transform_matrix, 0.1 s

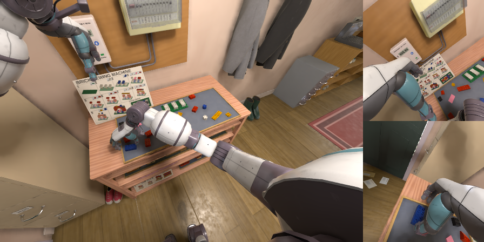R 586 146 837, 0 1 -100, 11 99 1, 75, tips 21 10 153, 34 105 154, 9 105 154. L 688 129 1250, 0 0 -100, -100 0 0, 119, tips 22 14 152, 30 -130 154, 6 -130 154. Camera 150 -25 1496, 59 -21 -78, -33 -94 0
right matrix: -0.994 0.106 -0.001 0.586 0.105 0.994 0.009 0.146 0.002 0.009 -1.000 0.837; gripper: 0.075; thumb: 0.021 0.010 0.153; index: 0.034 0.105 0.154; middle: 0.009 0.105 0.154
left matrix: 0.000 -1.000 -0.003 0.688 -1.000 0.000 -0.001 0.129 0.001 0.003 -1.000 1.250; gripper: 0.119; thumb: 0.022 0.014 0.152; index: 0.030 -0.130 0.154; middle: 0.006 -0.130 0.154

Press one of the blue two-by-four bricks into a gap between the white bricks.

right matrix: -0.994 0.105 -0.001 0.590 0.105 0.994 0.010 0.145 0.003 0.009 -1.000 0.824
left matrix: 0.000 -1.000 -0.004 0.688 -1.000 0.000 -0.001 0.129 0.001 0.004 -1.000 1.249
